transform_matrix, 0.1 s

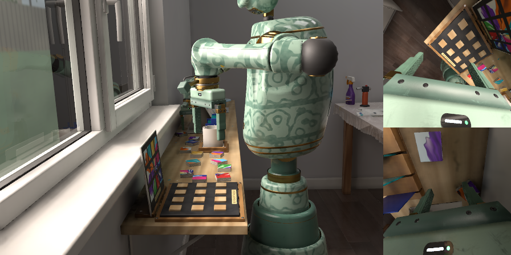R 410 -566 50, 0 0 -100, 100 7 0, 70. L 259 436 240, 0 0 -100, 57 -82 0, 110. Base. Camera 194 1551 480, 10 -98 -20, -99 -9 -4
right matrix: -0.069 0.998 -0.003 0.410 0.998 0.069 0.005 -0.566 0.005 -0.003 -1.000 0.050; gripper: 0.070
left matrix: 0.820 0.572 -0.003 0.259 0.572 -0.820 -0.003 0.436 -0.004 0.001 -1.000 0.240; gripper: 0.110
base: 0.000 0.000 0.000

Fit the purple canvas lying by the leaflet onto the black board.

right matrix: -0.082 0.997 -0.003 0.409 0.997 0.082 0.004 -0.567 0.005 -0.003 -1.000 0.049
left matrix: 0.820 0.572 -0.002 0.259 0.572 -0.820 -0.004 0.437 -0.004 0.002 -1.000 0.240
